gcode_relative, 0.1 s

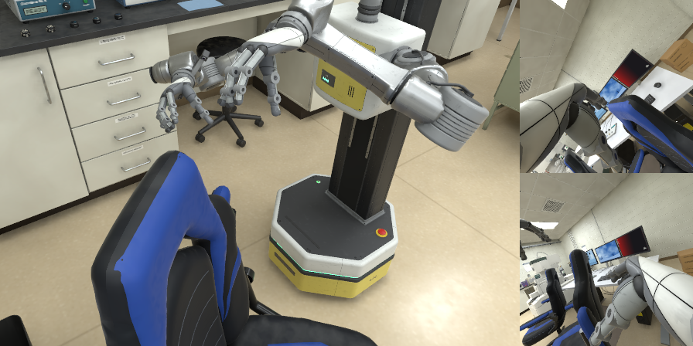R 663 6 967, 1 91 -41, 94 13 31, 104, tips 9 -10 133, 25 112 135, 7 113 135, -11 113 131. L 699 304 1173, 42 38 -82, -87 -7 -48, 104, tips 9 10 133, 25 -112 135, 6 -113 135, -11 -113 131. Camera 1085 823 1552, -48 -60 -64, -80 59 4

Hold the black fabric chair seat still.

T1 G91 G1 X0.7 Y4.9 Z-6.0 A-1.1 B-0.8 C0.0 S103.7
T2 G91 G1 X9.0 Y-7.3 Z-1.8 A3.8 B3.2 C-3.1 S103.7
